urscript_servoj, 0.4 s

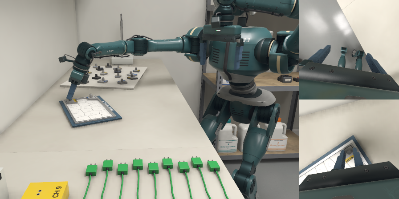R joints 90 34 -88 36 -109 75 48, 678 -455 41, 29 -28 -92, -69 -72 0, 24. L joints 126 27 -105 81 -59 98 -128, 481 129 226, 0 0 -100, 0 -100 0, 110. Torso joints 245. Base. Camera 1292 534 391, -72 -62 -31, -66 75 0
servoj([1.5771, 0.5980, -1.5304, 0.6329, -1.9078, 1.3171, 0.8351]) # right
rq_move(200) # right
servoj([2.1959, 0.4678, -1.8255, 1.4090, -1.0336, 1.7053, -2.2356]) # left
rq_move(0) # left
set_torso([0.245])
set_base([0.000, 0.000, 0.0000])

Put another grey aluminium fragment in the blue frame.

servoj([1.6246, 0.6630, -1.5302, 0.7291, -1.9158, 1.3722, 0.8648]) # right
servoj([2.1964, 0.4672, -1.8253, 1.4093, -1.0334, 1.7055, -2.2347]) # left
set_base([0.000, 0.000, -0.0004])
